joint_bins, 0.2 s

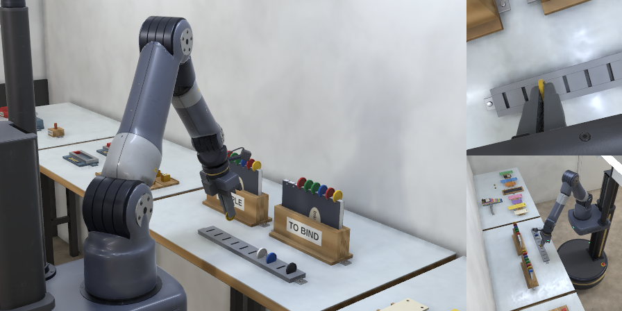R joints -30 40 96 -19 29 45, 499 216 911, 32 0 -95, 1 -100 0, 4. Torso joints 533. Base. Camera -542 -1137 1569, 59 76 -28, 79 -61 1

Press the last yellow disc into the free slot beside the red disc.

137 115 120 139 146 107 0 128 128 128 128
